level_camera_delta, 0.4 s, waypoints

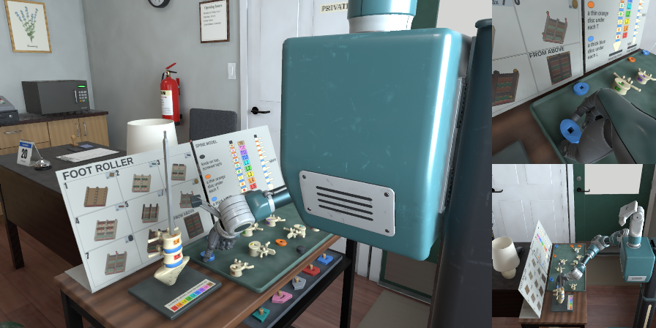R -108 501 880, -43 90 6, 13 0 99, 20, tips 15 22 124, 15 71 125, 7 44 73, -10 40 66, -22 39 59. Base. Camera 522, 0 27 96, 100 1 0

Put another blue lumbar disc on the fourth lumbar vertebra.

R500500500500500500496t500502500i500499500m500500501r500500501l500500500 B500500500
